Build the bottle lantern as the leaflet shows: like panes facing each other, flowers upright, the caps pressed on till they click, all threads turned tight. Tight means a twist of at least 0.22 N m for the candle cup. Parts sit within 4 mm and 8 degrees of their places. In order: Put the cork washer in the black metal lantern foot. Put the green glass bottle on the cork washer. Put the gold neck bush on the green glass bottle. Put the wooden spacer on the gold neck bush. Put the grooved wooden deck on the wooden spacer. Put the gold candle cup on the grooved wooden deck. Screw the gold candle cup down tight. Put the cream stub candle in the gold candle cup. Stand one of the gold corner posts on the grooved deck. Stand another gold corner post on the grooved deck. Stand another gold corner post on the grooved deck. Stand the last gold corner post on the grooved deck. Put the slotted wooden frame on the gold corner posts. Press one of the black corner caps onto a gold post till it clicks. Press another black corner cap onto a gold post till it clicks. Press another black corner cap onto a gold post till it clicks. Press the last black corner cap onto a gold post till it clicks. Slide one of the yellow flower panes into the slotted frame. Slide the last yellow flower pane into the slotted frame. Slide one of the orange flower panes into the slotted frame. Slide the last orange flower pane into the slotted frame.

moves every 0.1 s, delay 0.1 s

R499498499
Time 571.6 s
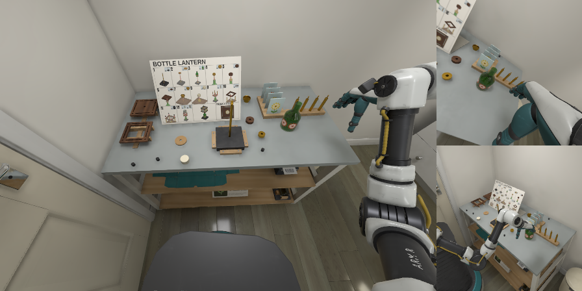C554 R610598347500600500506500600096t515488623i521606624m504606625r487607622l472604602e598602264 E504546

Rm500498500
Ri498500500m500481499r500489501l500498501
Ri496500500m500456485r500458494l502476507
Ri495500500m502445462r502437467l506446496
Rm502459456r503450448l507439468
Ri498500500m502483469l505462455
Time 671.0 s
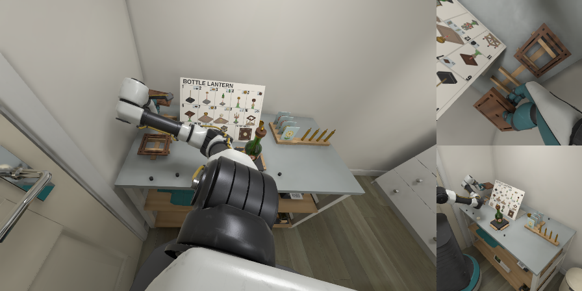C548 R443608401488516598502599484007t516540623i524563624m506560624r490543556l478542550e514603337 E423546

R501485490510498501500
R501490494
hold
R501498498501500500500
hold
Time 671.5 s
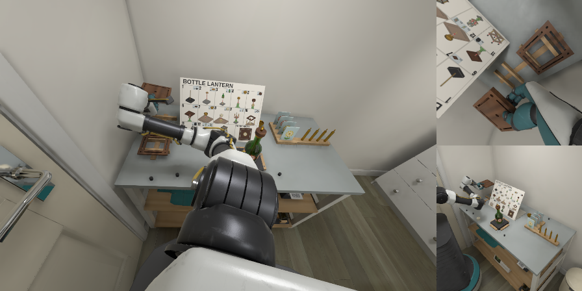C548 R443603398485505599501600495007t516540623i524563624m506560624r490543556l478542550e517603337 E423546

hold
hold
R500486499
R500475499
R500466499
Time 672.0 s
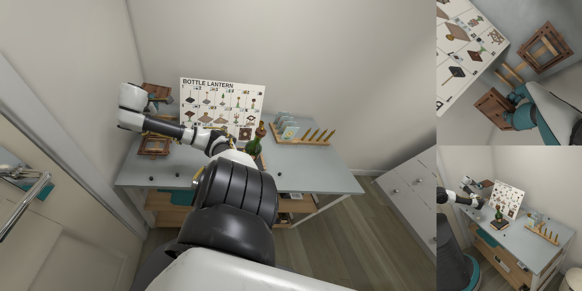C548 R443601398485505599501600495007t516540623i524563624m506560624r490543556l478542550e517603337 E423546

R501468499
R501477499t498519491
R501487499
R500495499
hold
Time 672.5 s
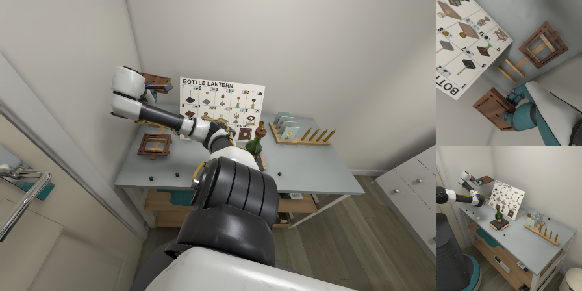C548 R443591398485505599501600495007t515540623i524563624m506560624r490543556l478542550e515597341 E423546

hold
hold
R501495499
R501488499e499493498
R501478498e496488495
R501469498e492484492
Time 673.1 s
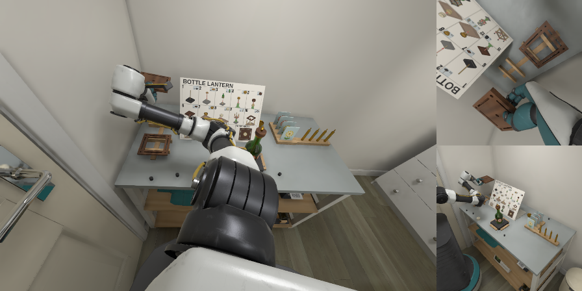C548 R443590398485505599501600495007t515540623i524563624m506560624r490543556l478542550e515597341 E423546

R501468498e491483492
R500471499e492483492
R500476499e494484492
R499481499e496485492
R499486499e498486492
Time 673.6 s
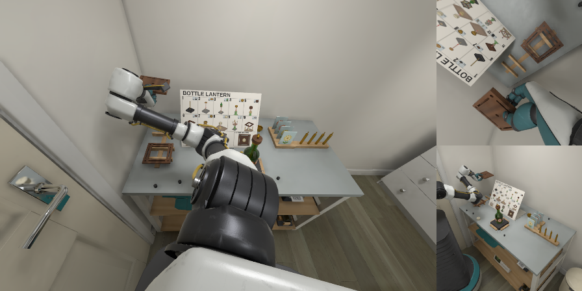C548 R437589400485505599501600495007t515540623i524563624m506560624r490543556l478542550e505602338 E423546

R500494498
hold
hold
hold
hold
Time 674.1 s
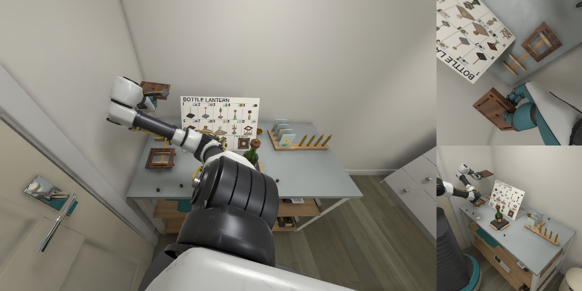C547 R435593400485505599501600495007t515540623i524563624m506560624r490543556l478542550e502605336 E423546

hold
B496500500
B490499500
B481498500
B472496500
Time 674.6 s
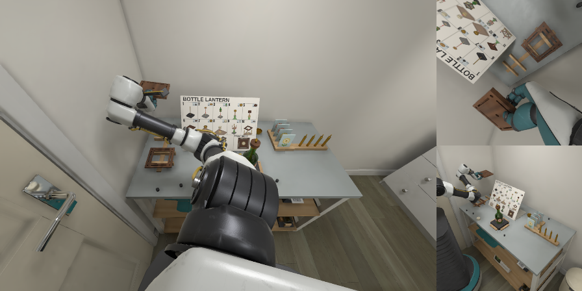C547 R435593400485505599501600495007t515540623i524563624m506560624r490543556l478542550e503605336 E423546

B463495500
B456495500
B449494500
B443493500
B438493500
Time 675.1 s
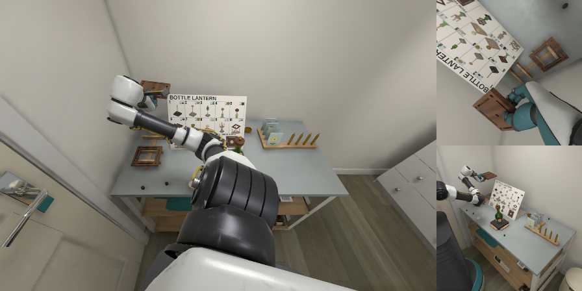C548 R435592400485505599501600495007t515540623i524563624m506560624r490543556l478542550e506605336 E423546

B433492500
B430492501
B427491501
B426492500
B426491500
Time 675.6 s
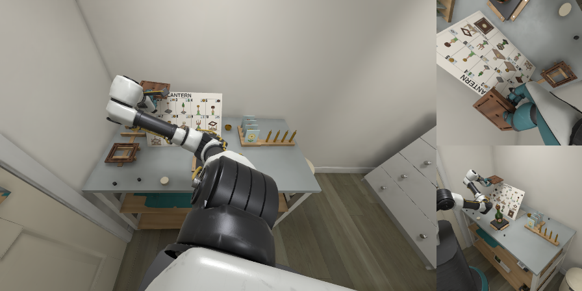C547 R435592400485505599501600495007t515540623i524563624m506560624r490543556l478542550e506605336 E423546

R499498499 B426491500
B427491500
B431492500
B433492500
B438493500
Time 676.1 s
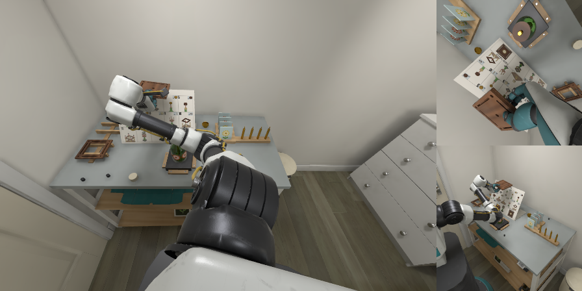C547 R434592400485505599501600495007t515540623i524563624m506560624r490543556l478542550e501605336 E423546

B444494500
B450494500
B457495500
B465496500
B473497501
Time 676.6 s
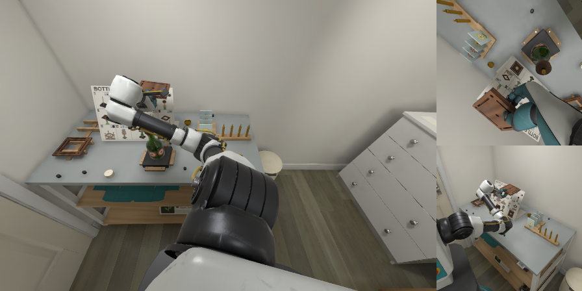C547 R434592400485504599500600496007t515540623i524563624m506560624r490543556l478542550e503605336 E423546

B481497500
B490499500
Ri499493498
hold
hold
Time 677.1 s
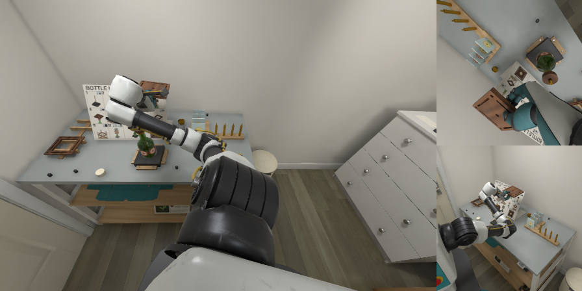C547 R434592400485505599500600495007t515540623i524563624m506560624r490543556l478542550e500605336 E423546

hold
hold
hold
hold
hold
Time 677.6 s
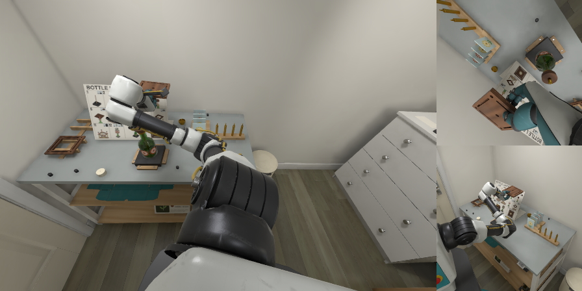C547 R435592400485505599501600495007t515539623i523562624m506560624r490543556l478542550e502605336 E423546

hold
R494501486501500499500
R487504472501500497500
R479509458502500496500
R475510451503501495500
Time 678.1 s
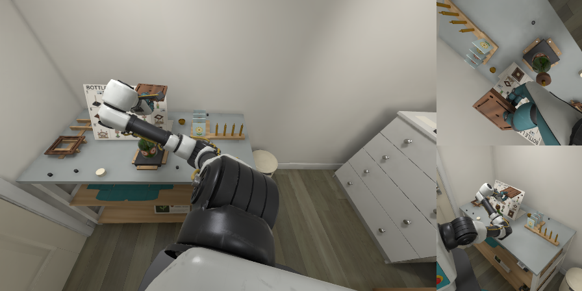C548 R431594394485504599503600496007t515539623i523562624m506560624r490543556l478542550e496610331 E423546

R473513448503501494500
R475515450502501494500
R482522463502501496500
R490525477502500498500
R497520491501500499500
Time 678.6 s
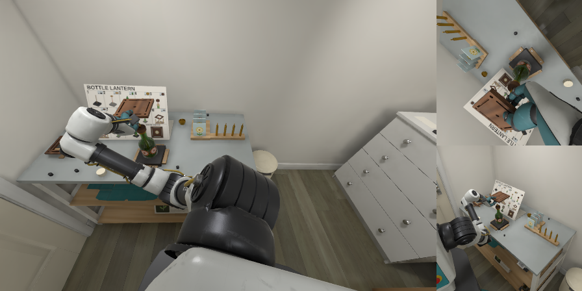C547 R421602373486502599511599499007t514539623i523562624m506560624r490543556l478542550e477623305 E423546

R500509497
R501502499
hold
hold
hold
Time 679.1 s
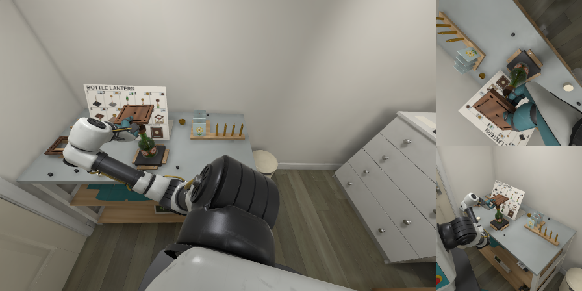C547 R420607372486502599512599499007t514539623i523562624m506560624r490543556l478542550e478626301 E423546

hold
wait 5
R504501493500500501500
R507506487500500502500
R509509483500500502500
R508509485501500502500
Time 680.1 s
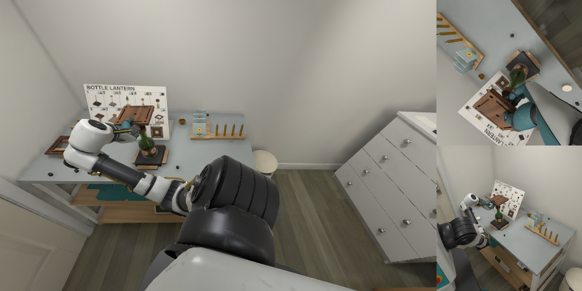C547 R421608371486502599511599499007t514539623i523562624m506560624r490543556l478542550e480627299 E423546

R505507490
R502507495
R501506498
R501506499
R501506499
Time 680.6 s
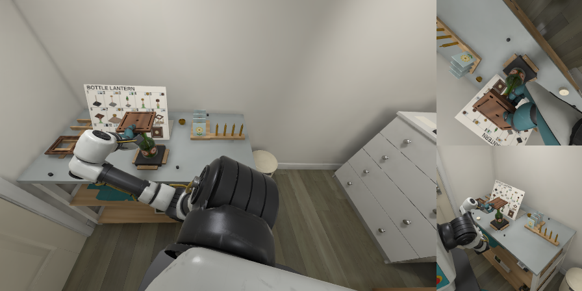C547 R423612366486502599509600500007t514539623i523562624m506560624r490543556l478542550e483630296 E423546

R501506499
R501504499
R501501499
hold
hold
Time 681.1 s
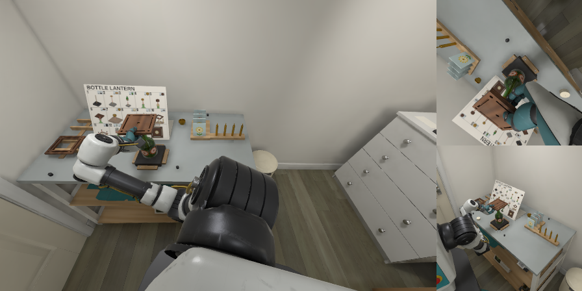C547 R423616366486502599509600500007t514539623i523562624m506560624r490543556l478542550e485631295 E423546

hold
R501502498t500519492m500490496
R501506498
R501508498
R500505499
R500503498
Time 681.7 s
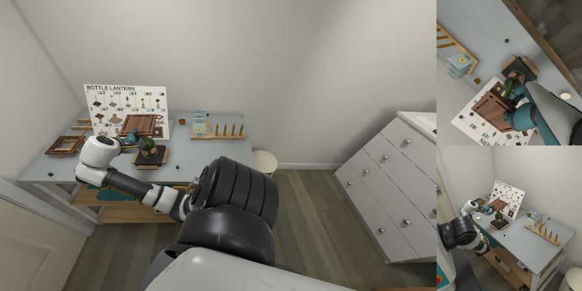C547 R423618366486501599509600500007t515539623i523562624m507560624r490543556l478542550e486631295 E423546

hold
hold
R501498499t500515494i499495498m499492497
Rt500505498i500498499m500497499
Rt500499500i500501500m500501500
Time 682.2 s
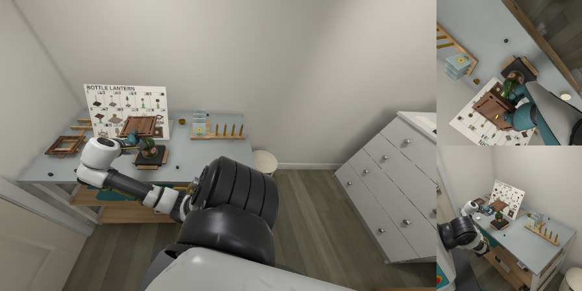C547 R423619366486502599509600500007t514539623i523562624m507560624r490543556l478542550e486632294 E423546

Rt500497500i500503500m500503500
Rt500496500i500505501m500505500
Rt500484500i500513501m500512500r500498503l500498504
Ri500509501m500509501r500497504l500499503
Rt500489501i500503501r500498506l501498506
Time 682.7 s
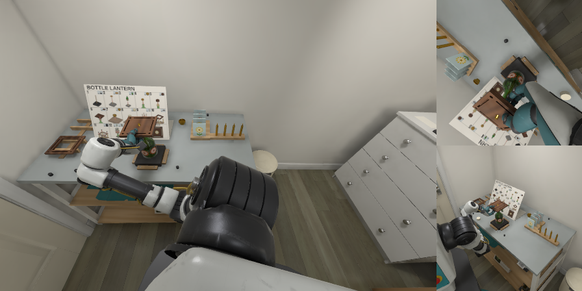C547 R423619366486502599509600500021t515532624i524569625m507567625r490542557l478541551e486632294 E423546

Ri500498500l501499503
Ri500498500
R501498497r500500502l500500502
R502498488r500500502
R503498478r500500502
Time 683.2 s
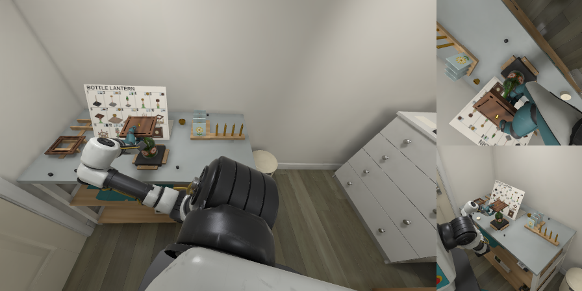C547 R423619366486501599509600500036t515521625i523572625m507572625r490540563l479539557e486632294 E423546

R503497471r500500502l500500502
R503497471
R503497479
R502498489
Rl501500500
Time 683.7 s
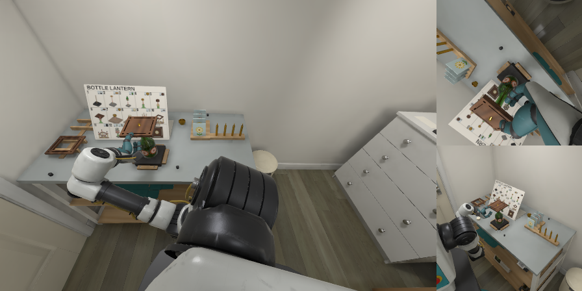C547 R424619355486502599509600500036t515521625i523572625m507572625r490540566l478539559e486634284 E423546

hold
hold
hold
R500489496499504504500t500495500i500506500m500505500
R499480495497508508500t500488500i500512500m500512500
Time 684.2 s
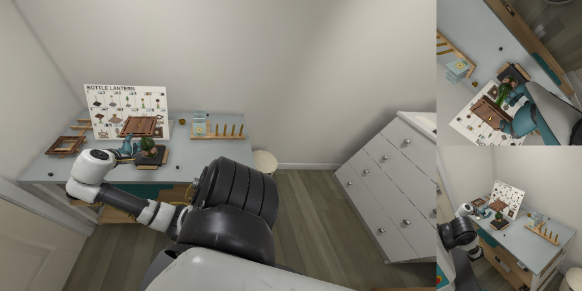C547 R425619355486502599509600500036t515521625i523572625m507573625r490540566l479539559e485634283 E423546

R497472495495511512500i500511500
R496470497495512514500
R495471501496513515500
R495473505496514516500
R494477509496515515500
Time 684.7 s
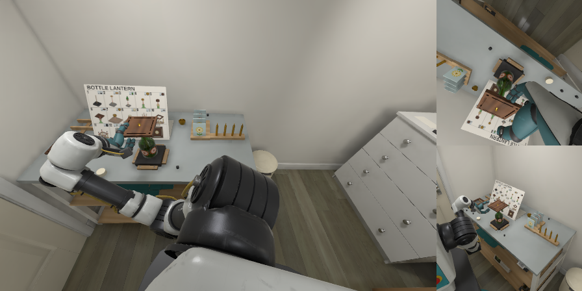C547 R423607354504508600487599493060t514509625i524584625m507584625r490540566l479539559e475629285 E423546

R493481512497514515500
R494485515498514515500
R494488518498514515500
R495491520497515515500
R495493522497515515500
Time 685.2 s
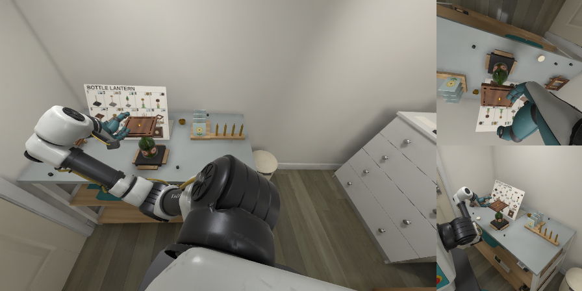C547 R421600361525517595461592494060t514509625i524584625m507584625r490540566l479539559e466621295 E423546

R496496523497515515500
R497497523497514515500
R499498522496514515500
R500498521496514514500
R501497520495515514500
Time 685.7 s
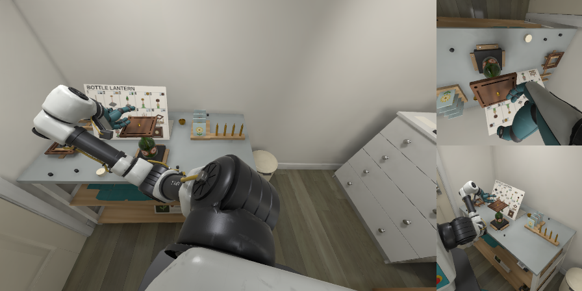C547 R420600372542531585439579501060t514509625i524584625m507584625r490540566l479539559e465614306 E423546

R502496519495515514500
R504494517494514514500
R506493515493514513500
R507491512493512511500
R507492509494510509500
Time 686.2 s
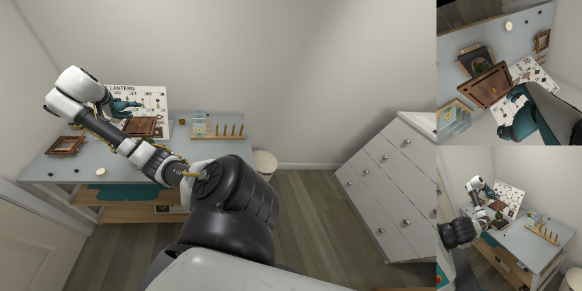C547 R421599380552549569425565511060t514509625i524584625m507584625r490540566l479539559e465607316 E423546

R505494504496506506500
R502496501
hold
hold
hold
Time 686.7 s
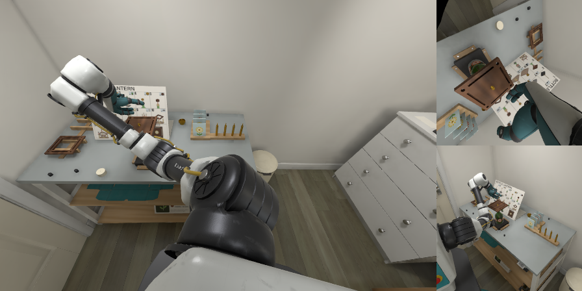C547 R423598382554556563421560513060t514509625i524584625m507584625r490540566l479539559e466604321 E423546

hold
B499498500
B497493500
B495486500
B492478500
B488470500
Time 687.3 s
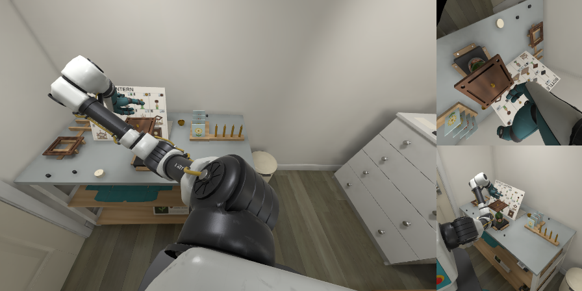C547 R423598383554556563422561513060t514509625i524584625m507584625r490540566l479539559e467604322 E423546

B486464501
B484460501
R501498498 B483458501
B483457500
B483456500
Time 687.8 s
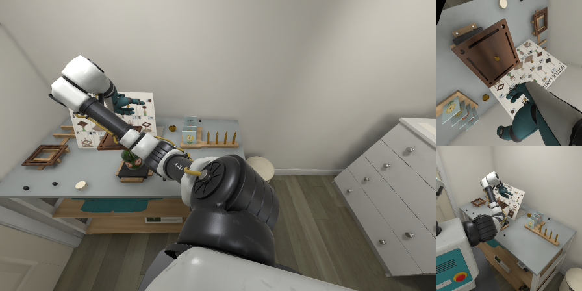C547 R423598383554556563421561513060t514509625i524584625m507584625r490540566l479539559e467604321 E423546

B483457501
B484460501
B486465501
B488470500
B491477500
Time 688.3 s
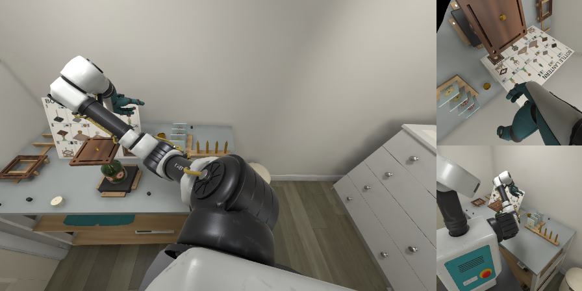C548 R423598382554556563421560513060t514509625i524584625m507584625r490540566l479539559e465604318 E423546

B494484500
B497492500
hold
hold
hold
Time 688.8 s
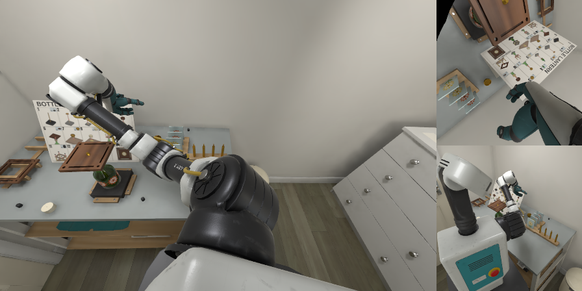C548 R422598382554556563421561513060t514509625i524584625m507584625r490540566l479539559e466604320 E423546

hold
hold
E504500
R500498498 E523500
E554500
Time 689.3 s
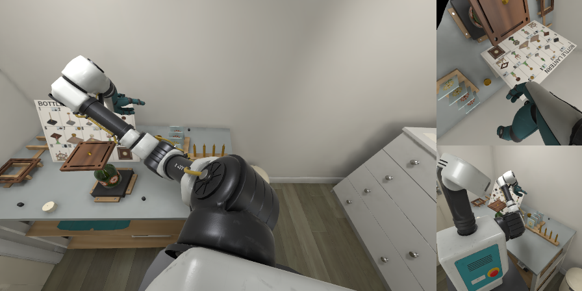C547 R424598383554556563422561513060t514509625i524584625m507584625r490540566l479539559e467604321 E424546

E588500
E610500
E612500
E594500
E562500
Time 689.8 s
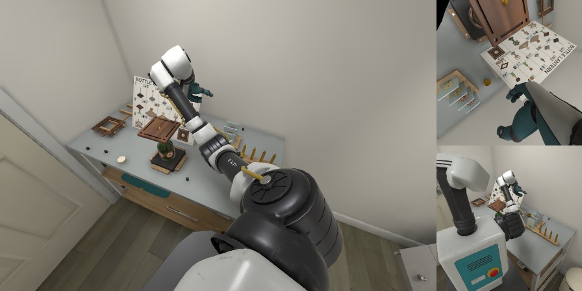C549 R500598401576556533435561547060t514509625i524584625m507584625r490540566l479539559e512603327 E450546

hold
hold
hold
hold
hold
hold
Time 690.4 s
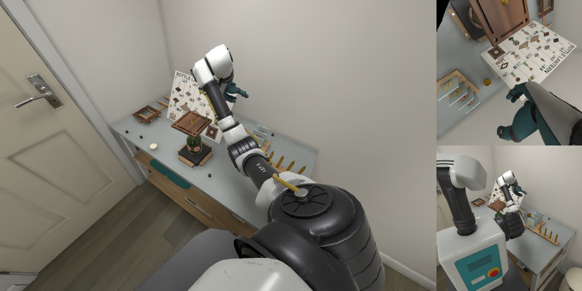C550 R529597400580556520444561556060t514509625i524584625m507584625r490540566l479539559e528603324 E459546

R503503499501504504500
R505508500503508508500
R508514501504512511500
R509516501505514513500
R509517501505515515500
R509517500505516515500
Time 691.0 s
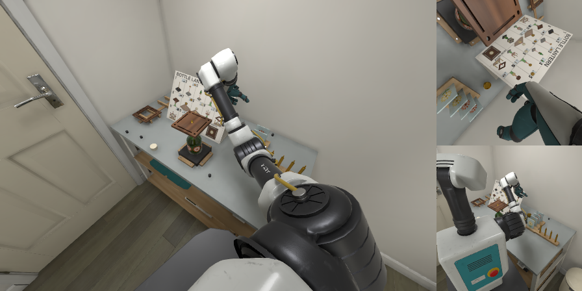C550 R531603400575565512445551566060t514509625i524584625m507584625r490540566l479539559e534604324 E459546

R509516500505516515500
R509516500505515514500
R510517501506515515500
R510518502505515515500
R510519503505516515500
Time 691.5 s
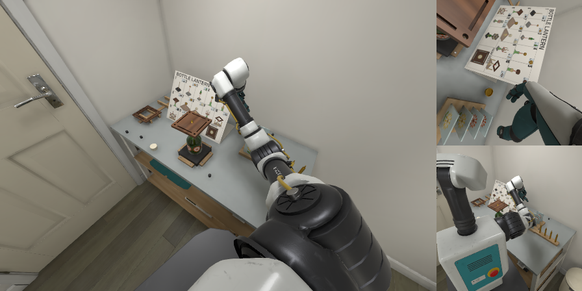C550 R535612401558581501454532583060t514509625i524584625m507584625r490540566l479539559e549605322 E459546

R509520504505516515500
R509522505506516515500
R510524506505515515500
R511526509505515514500
R511529512505516515500
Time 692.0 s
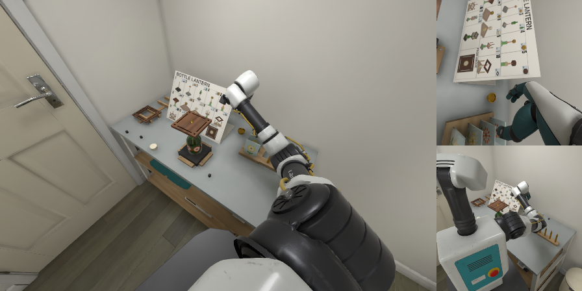C550 R538624403536593495472516595060t514509625i524584625m507584625r490540566l479539559e565603317 E459546

R510534515506516515500
R510538519506515514500
R510543524505514513500
R510545529505514513500
R508543530504511511500
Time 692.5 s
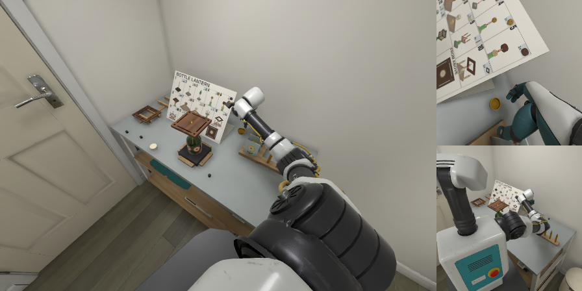C550 R542640410514599496492505600060t514509625i524584625m507584625r490540566l479539559e567605314 E459546

R505536526503508507500
R501521516502504503500
R500508506502502501500
R500500500
hold
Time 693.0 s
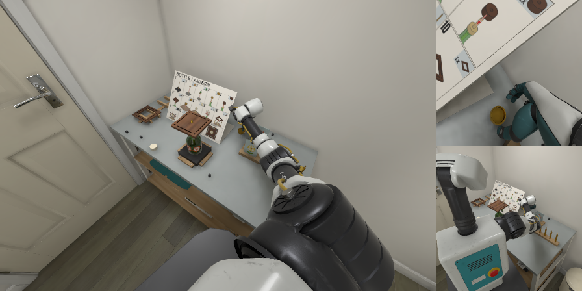C550 R544657422500600499506501600060t514509625i524584625m507584625r490540566l479539559e556607318 E459546

hold
R499498499
hold
R500503498
R500512498
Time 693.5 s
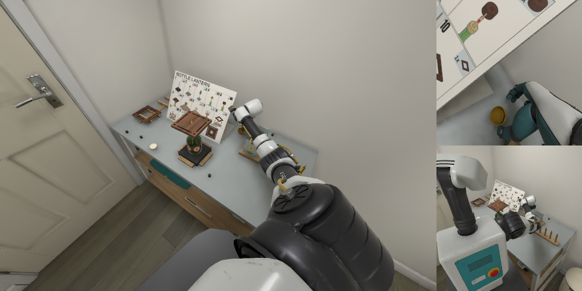C550 R544657423500600500507500600060t514509625i524584625m507584625r490540566l479539559e555608318 E459546

R500520497
R500522498500499500500
R500518498
R500510499
R500503499
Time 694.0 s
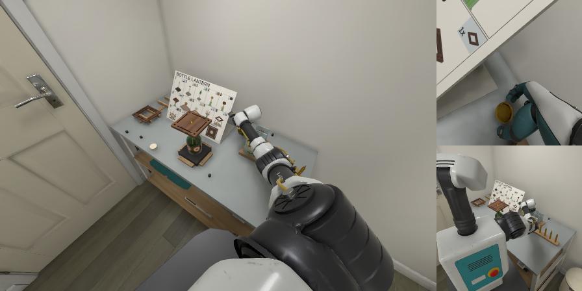C550 R545665422500600500506500600060t514509625i524584625m507584625r490540566l479539559e552609318 E459546

hold
hold
hold
Rt501506500i500495500m500495500
hold
Ri500495500m500495500
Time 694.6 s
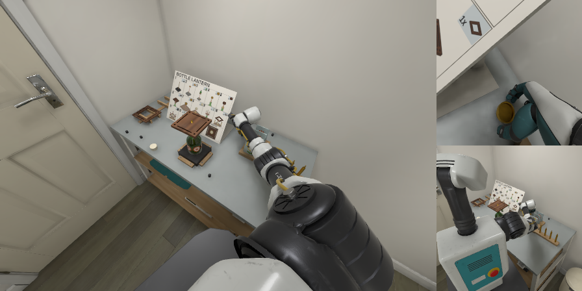C550 R545668423500600500506500600055t515512625i523581625m507582625r490540566l479539559e551609318 E459546

Rt500504500i500495500m500495500
Rt500504500i500495500m500495500
Rt500504500i500495500m500495500
Rt500499500i500495500m500495500
Ri500499500m500495500
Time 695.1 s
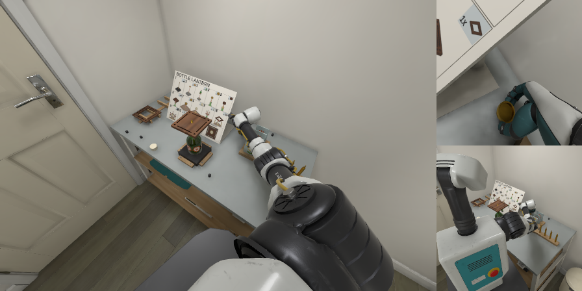C550 R545668423500600500506500600042t515517625i524575626m507574625r490540566l479539559e551609318 E459546

Rm500494500
Rt500501500i500499500m500499500
Rt500511498i500495499m500497498r500500499l500500499
Rt501519496i499491498m499494497r500500497l500500497
Rt501521496i499491498m499492497
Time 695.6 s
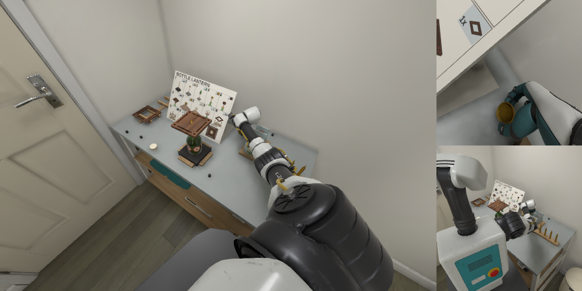C550 R545668422500600500506500600040t515517624i524572625m507571625r490540565l479539559e551609318 E459546

Ri499491498m500491497r500500497l501500497
R498490496i499489498m500490497r500500497
R496477492500499499500l501501498
R493468483501496499500t502520496r500500497l500500498
R488466472501493499500t502522496m500490497l500500498
